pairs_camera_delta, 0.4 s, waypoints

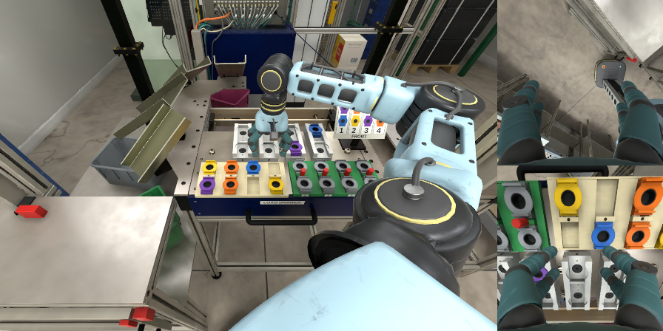R 59 -51 616, 0 67 75, -100 0 0, 63, tips 19 -40 131, 19 40 131, -19 40 131, -19 -40 131. L -530 174 -81, 0 67 74, 74 -50 45, 112, tips 19 66 131, 19 -66 131, -19 -66 131, -19 66 131. Base. Head -42 48. Camera 504, 0 -67 -75

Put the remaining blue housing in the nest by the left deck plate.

R: position x=-45 y=+39 z=+5 rotation rx=-0.1 ry=-0.2 rz=+0.1 grip=+1 thumb thumb_x=+0 thumb_y=+0 thumb_z=+0 index index_x=+0 index_y=+1 index_z=+0 middle middle_x=+0 middle_y=+1 middle_z=+0 ring ring_x=+0 ring_y=+0 ring_z=+0 | L: position x=+0 y=+0 z=+0 rotation rx=+0.1 ry=+0.0 rz=+0.0 | head pan=+0.1 tilt=-0.1
